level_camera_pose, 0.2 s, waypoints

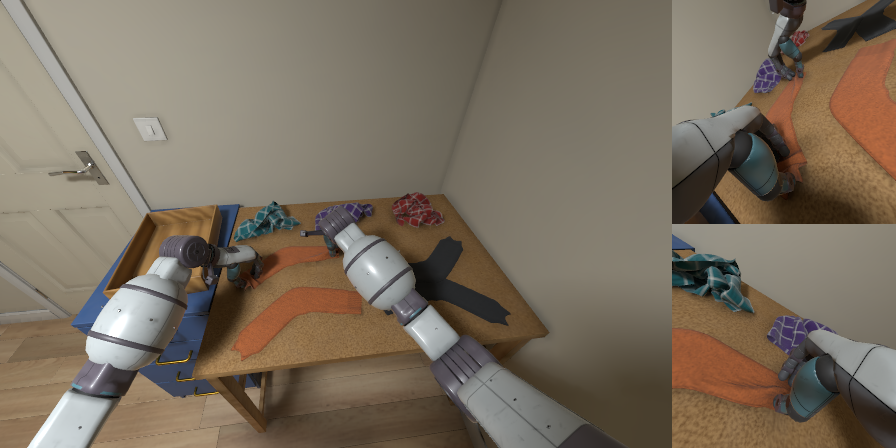R -12 685 645, 0 100 1, 3 -1 100, 25, tips 21 37 153, 30 82 155, 6 82 155. L -288 685 511, 0 100 2, -62 2 -79, 30, tips 22 -33 153, 30 -83 154, 6 -84 154. Base. Head -6 41. Camera 1506, 0 66 75, 100 0 0
R497671411500600501503499600025t500500500i500500500m500500500 L428671378500600502438502421030t500500500i500500500m500500500 B500500500 E500500

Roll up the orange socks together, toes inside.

R497672411501600501503499600025t500501500i500500501m500498500 L428672378500600502438502421030t500499500i500501500m500500501
